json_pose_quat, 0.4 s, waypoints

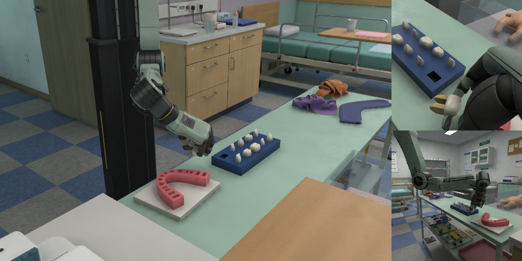R 475 -150 75, -20 31 -93, 87 50 -2, 18, tips 19 31 149, 20 81 150, 8 54 76, -13 52 67. Camera 1185 -882 605, -64 65 -41, 71 70 0
{"arm": {"position": [0.475, -0.150, 0.075], "rotation": [0.169, -0.495, -0.848, -0.085], "gripper": 0.018, "thumb": [0.019, 0.031, 0.149], "index": [0.020, 0.081, 0.150], "middle": [0.008, 0.054, 0.076], "ring": [-0.013, 0.052, 0.067]}}

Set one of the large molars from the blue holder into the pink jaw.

{"arm": {"position": [0.486, -0.158, 0.125], "rotation": [0.072, -0.498, -0.863, -0.042], "gripper": 0.002, "thumb": [0.020, 0.039, 0.147], "index": [0.021, 0.073, 0.148], "middle": [0.008, 0.053, 0.076], "ring": [-0.013, 0.051, 0.068]}}
